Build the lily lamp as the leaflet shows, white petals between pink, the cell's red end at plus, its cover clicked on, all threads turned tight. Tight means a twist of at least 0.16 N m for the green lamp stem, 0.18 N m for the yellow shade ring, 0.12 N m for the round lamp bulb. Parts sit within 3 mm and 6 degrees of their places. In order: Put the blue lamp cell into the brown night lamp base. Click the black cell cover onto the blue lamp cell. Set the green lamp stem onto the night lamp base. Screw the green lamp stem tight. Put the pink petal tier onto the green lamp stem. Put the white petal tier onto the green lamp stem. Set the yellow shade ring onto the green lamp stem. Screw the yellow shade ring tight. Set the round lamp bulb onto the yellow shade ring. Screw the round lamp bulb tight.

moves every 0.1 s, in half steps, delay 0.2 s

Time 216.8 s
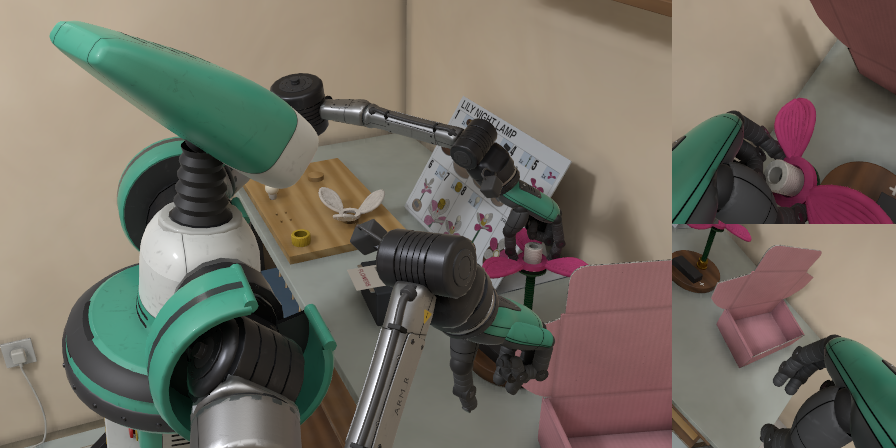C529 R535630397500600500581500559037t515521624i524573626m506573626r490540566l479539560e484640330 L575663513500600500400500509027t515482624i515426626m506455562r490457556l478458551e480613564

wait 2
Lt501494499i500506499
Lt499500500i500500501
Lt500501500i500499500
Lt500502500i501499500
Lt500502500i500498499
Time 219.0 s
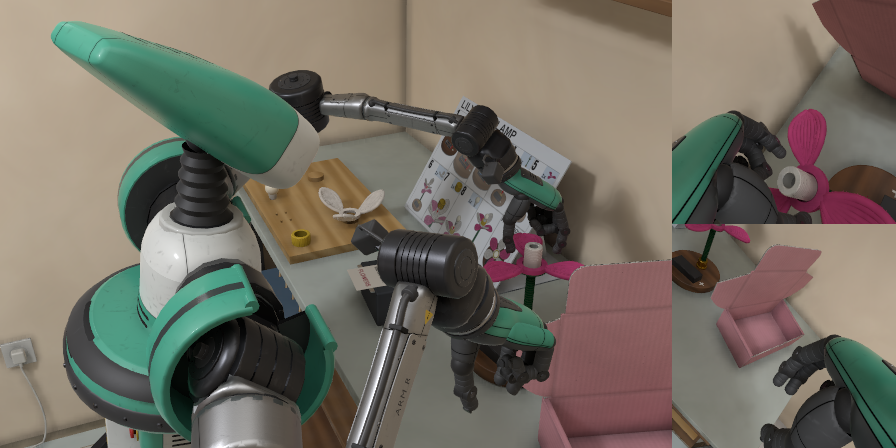C529 R535630397500600500581500559037t515521624i524573626m506573626r490540566l479539560e484640330 L575656513500600500400500509039t515490624i515417625m506455581r490459566l479460559e480610564

L466494606500502500500e435516543
L463500615e431520540
L461500616500502500500e434518535
L463500615500502500500e438516529
L463500615
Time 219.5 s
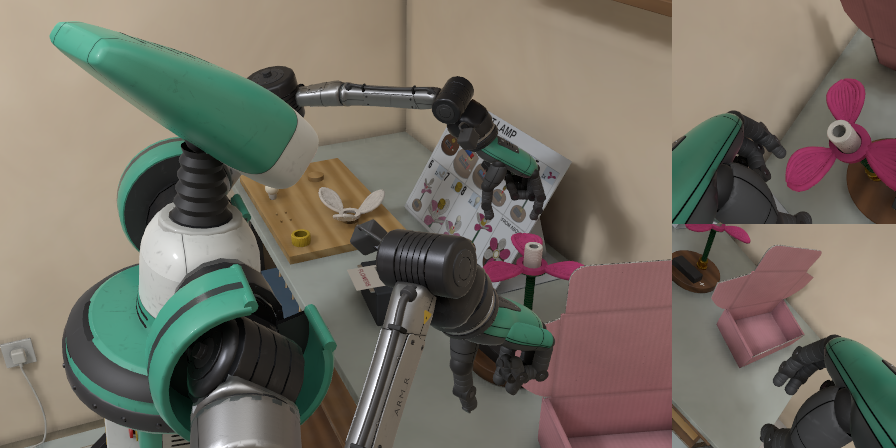C529 R535630397500600500581500559037t515521624i524573626m506573626r490540566l479539560e484640330 L568651533500600500400500510038t515490624i515417625m506457574r490459566l478461559e467612572

L463500615501502502500
L461500616501502502500
L461502616
L462500614500502500500
L462500614500504500500e472506506
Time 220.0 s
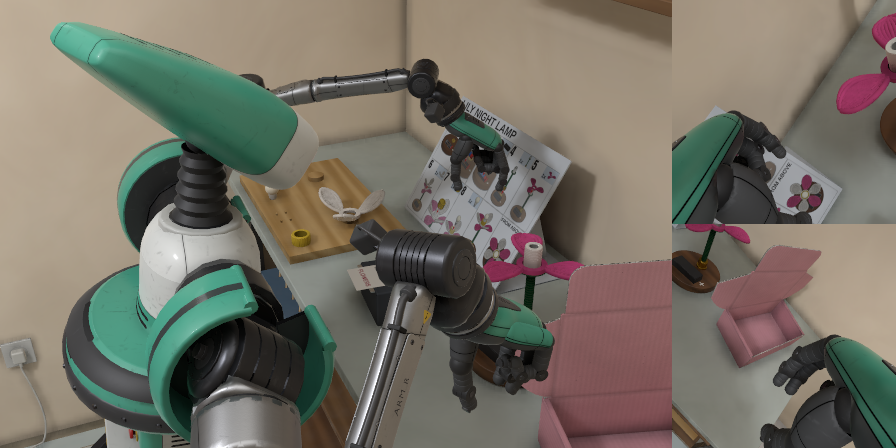C529 R535630397500600500581500559037t515521624i524573626m506573626r490540566l479539560e484640330 L559651561500600500401500512038t515490624i515417625m506457574r490459566l478461559e453616577

L461502614e478502504
L456504614
L450514608501502502500
L442522600
L433536590503502501500
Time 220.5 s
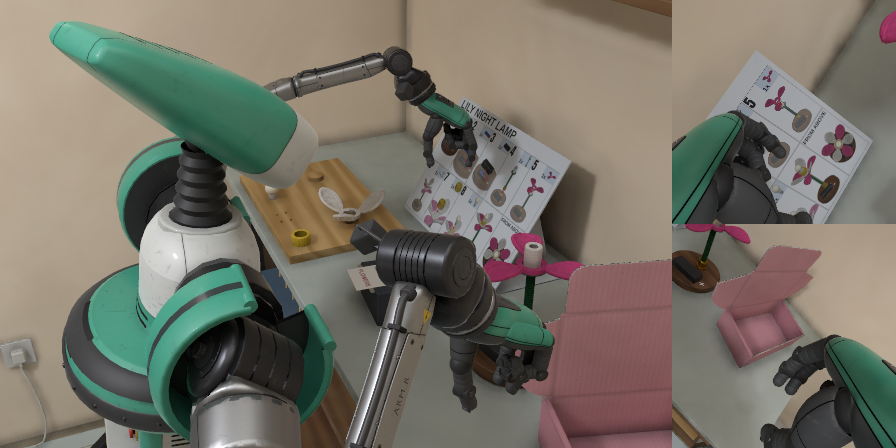C529 R535630397500600500581500559037t515521624i524573625m506573626r490540566l479539560e484640330 L550651590500600500401500514038t515490624i515417625m506457574r490459566l478461559e446619579

L425542580502502499500
L417552570
L414558561500502500500
L412562555
L413562553500504500500
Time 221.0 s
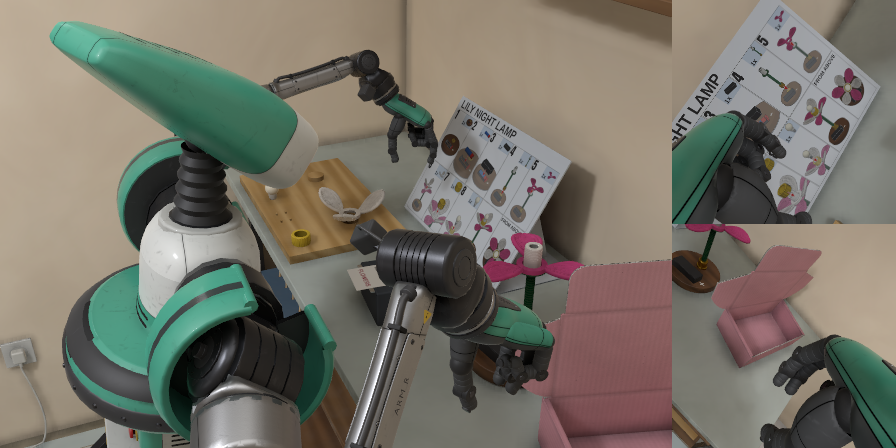C529 R535630397500600500581500559037t515521624i524573626m506573626r490540566l479539560e484640330 L531661614500600500401500516038t515490624i515417625m506457574r490459566l478461559e434624580

L412562551
L412562551501502502500
L418560549501502502500
L428560543
L449554529
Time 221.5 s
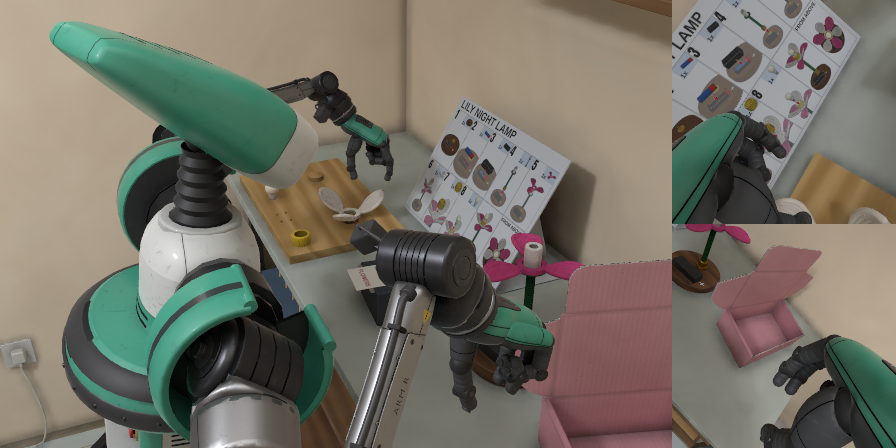C529 R535630397500600500581500559037t515521624i524573626m506573626r490540566l479539560e484640330 L512676626500600500402500518038t515490624i515417625m506457574r490459566l478461559e426627579

L474544516
L493528505
L500514500
hold
hold
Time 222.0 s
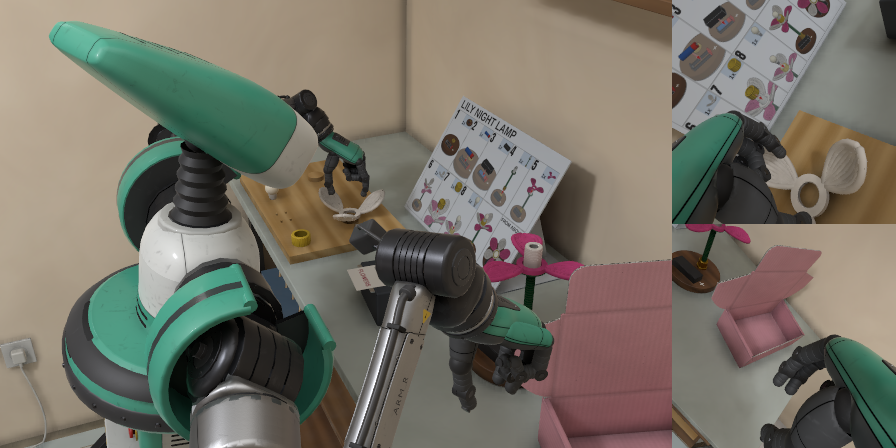C529 R535630397500600500581500559037t515521624i524573626m506573626r490540566l479539560e484640330 L501688633500600500402500519038t515490624i515417625m506457574r490459566l478461560e424628579

hold
L501510504
L503524508500502500500
L503538509
L502542510500502500500
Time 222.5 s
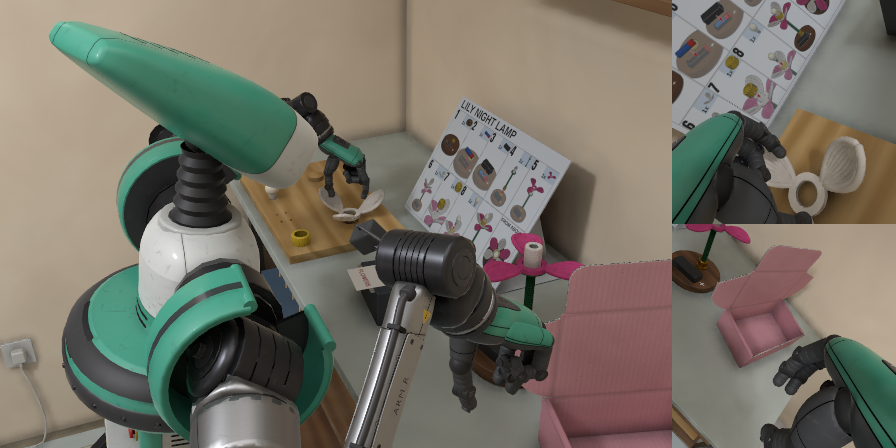C529 R535630397500600500581500559037t515521624i524573626m506573626r490540566l479539560e484640330 L501690633500600500402500519038t515490624i515417625m506457574r490459566l478461559e424628579

L500542506
L499538503
L500532500
L500524500
L500514500
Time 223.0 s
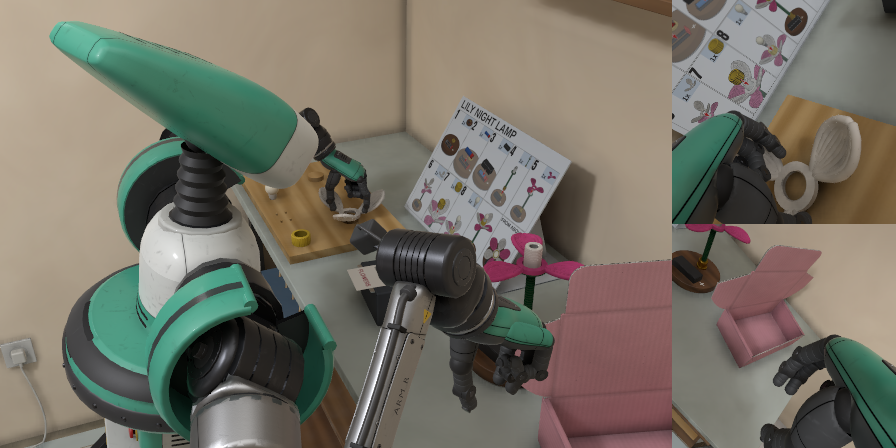C529 R535630397500600500581500559037t515521624i524573626m506573626r490540566l479539560e484640330 L502700635500600500402500520038t515490624i515417625m506457574r490459566l478461559e430631579

hold
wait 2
Lt500495500i500505500
hold
Li500505500
Lt500496500i500505500
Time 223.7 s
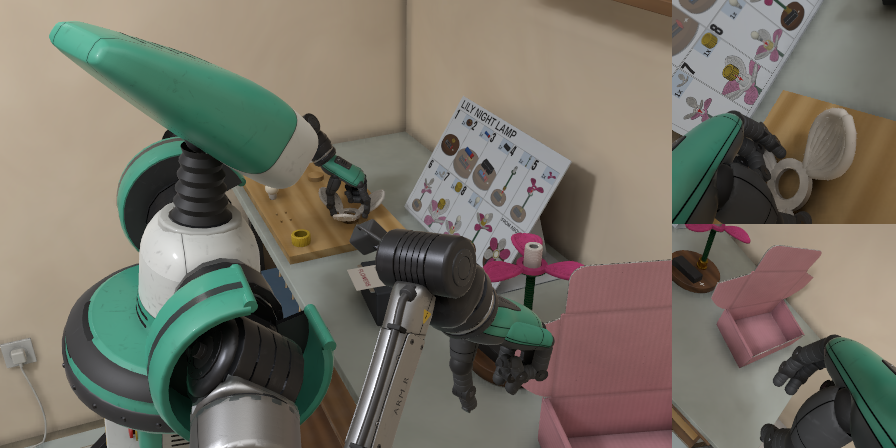C529 R535630397500600500581500559037t515521624i524573626m506573626r490540566l479539560e484640330 L502702635500600500402500520037t515489624i515418625m506457574r490459566l478461559e431632579

Li500505500
Lt500496500i500505500
Lt501500500i500501500
Lt500495499i500505499m500500499r500500499
Lt501491499i501509499m500500497r500500497l501499498
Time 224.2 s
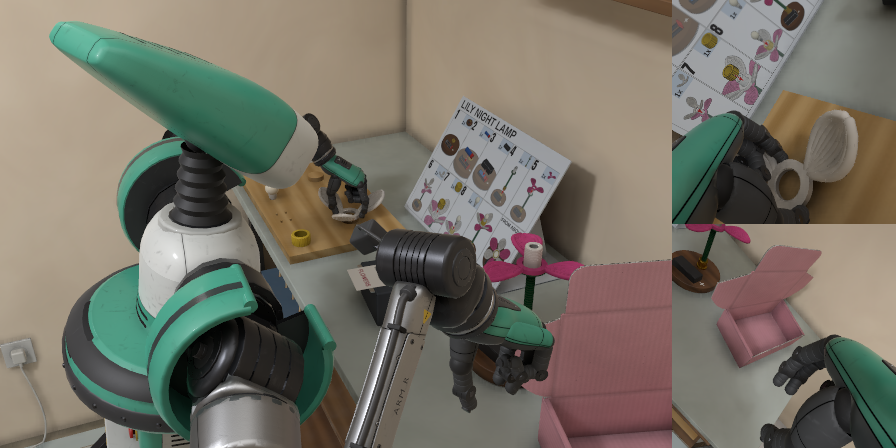C529 R535630397500600500581500559037t515521624i524573626m506573626r490540566l479539560e484640330 L502702635500600500402500520028t515484624i515424626m506457574r490459566l478461559e431632579

Lt501488498i501511498
L500492500m501500497r500500497l501499497
L500480500t501488499i501512498m501500497r500500497
L507464491m500500497l500500498
L522452477m500500497r500500497l500500498
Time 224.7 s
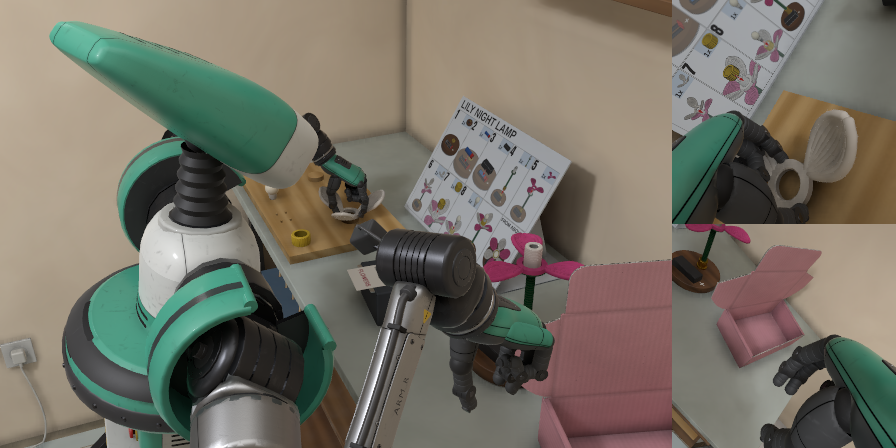C529 R535630397500600500581500559037t515521624i524573626m506573626r490540566l479539560e484640330 L502702635500600500402500520026t515483624i515426625m506457571r490459563l479460557e431632579

L540444458500498500500m500500497l500500498
L557442441
L568444429500496500500t500488498m500500497r500499497l500499498
L570446424
L570444424
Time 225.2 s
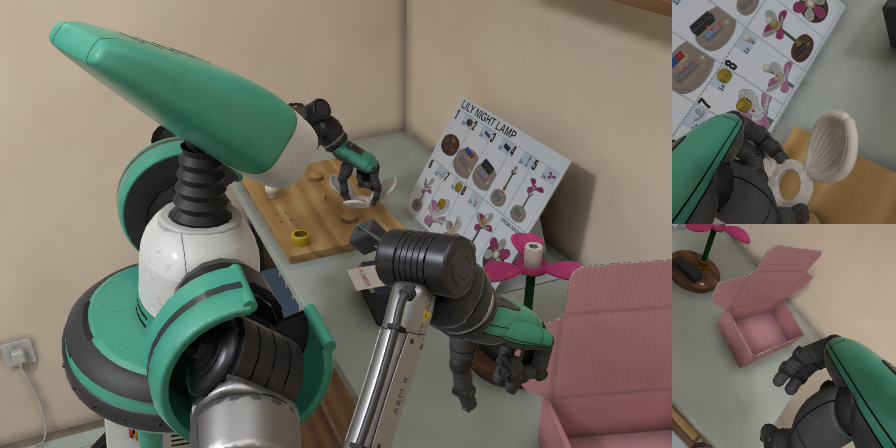C529 R535630397500600500581500559037t515521624i524573626m506573626r490540566l479539560e484640330 L511689625500600500402500519026t515483625i515426625m507457566r490460559l479460554e426629579

L570444424497498499500t501488498m500499498r500499498l500499498
L571444425497496499500
L571444425
L570444424500496500500
L570444424
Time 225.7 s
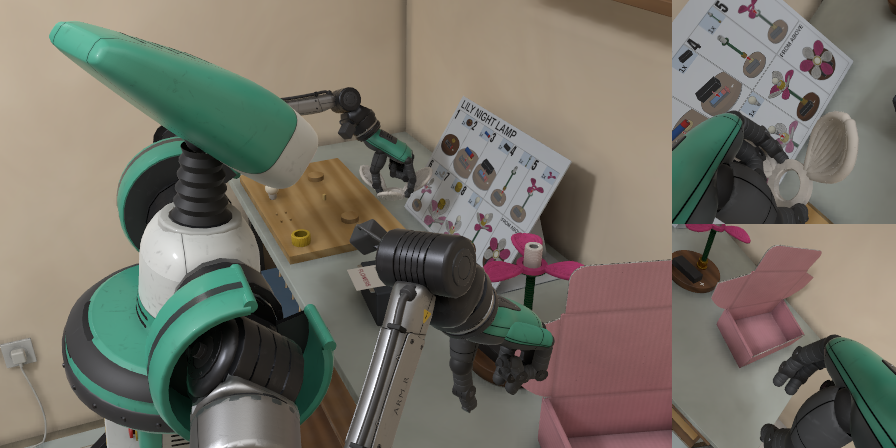C529 R535630397500600500581500559037t515521624i524573626m506573626r490540566l479539560e484640330 L527675606500600500401500516027t515482624i515426625m506456563r490458556l478458551e427627579

L570444424499498498500e546484505
L571442425499498498500
L570442424500496500500
L570446424500496500500
L570444424
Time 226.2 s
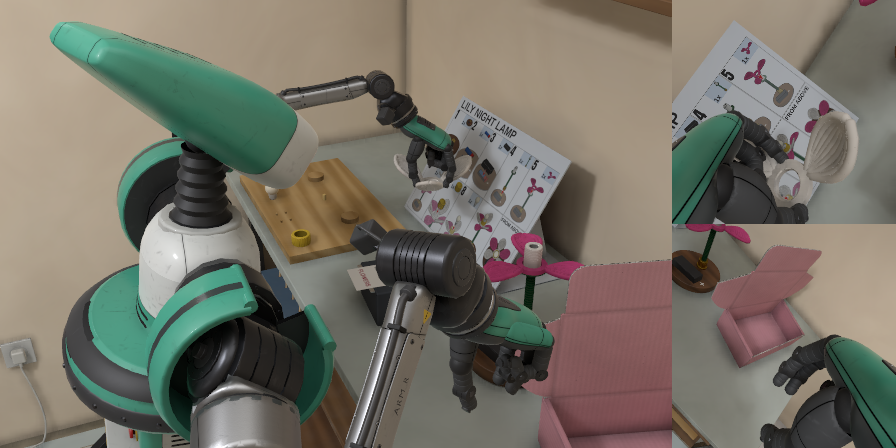C529 R535630397500600500581500559037t515521624i524573626m506573626r490540566l479539560e484640330 L544661587500600500401500514027t515482624i515426625m507456563r490458556l478458551e437624580

L570444424499498498500
L567446420500496500500
L563450416500496500500e570472481
L557456409500496500500e560468478
L549464401
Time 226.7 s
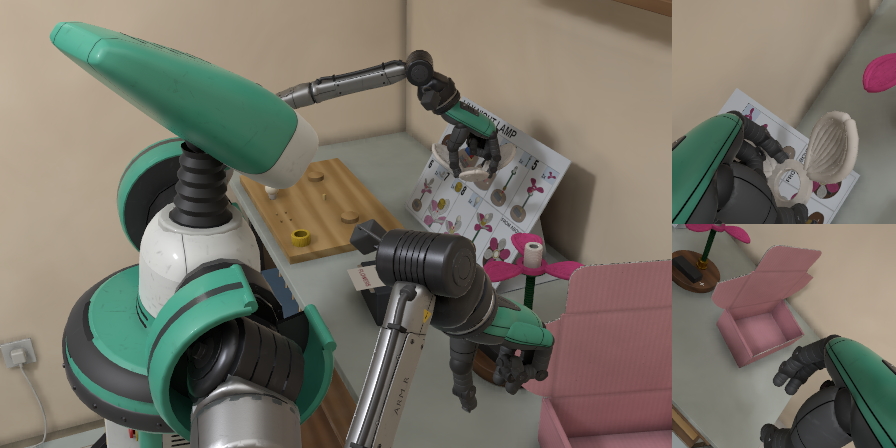C529 R535630397500600500581500559037t515521624i524573625m506573626r490540566l479539560e484640330 L561648568500600500401500511027t515482624i515426625m507456563r490458556l478458551e454620578

L538472395499496498500
L530484389
L523490387500496500500e542480476
L518496385
L513500383500498500500
